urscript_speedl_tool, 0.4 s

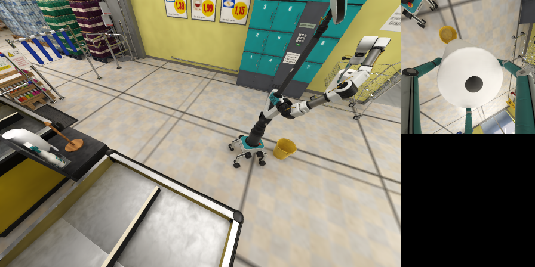R 1279 584 1127, 39 91 12, 87 -41 27, 137, tips 0 -77 201, 62 38 201, -64 39 201. Base. Camera 1980, 0 77 64, 100 0 0

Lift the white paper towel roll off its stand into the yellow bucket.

speedl(in_tool([0.037, -0.042, 0.239, 0.05, 0.02, -0.04]), a=5)
rq_move(77)
set_thumb([0.002, 0.000, 0.000])
set_index([0.000, 0.000, 0.000])
set_middle([0.000, 0.000, 0.000])
set_base([0.000, 0.000, 0.000])
